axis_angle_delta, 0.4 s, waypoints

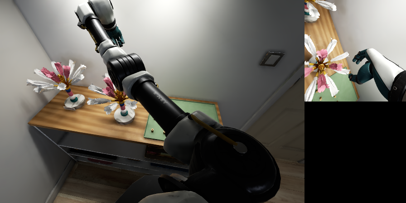R 630 -405 1240, -35 -10 -93, 86 -43 -28, 43, tips 15 18 124, 24 76 126, 6 76 125, -10 40 66, -21 39 60. Base. Head -46 46. Camera 50 -62 1552, 48 -50 -72, -72 -70 0

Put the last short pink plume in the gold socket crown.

done
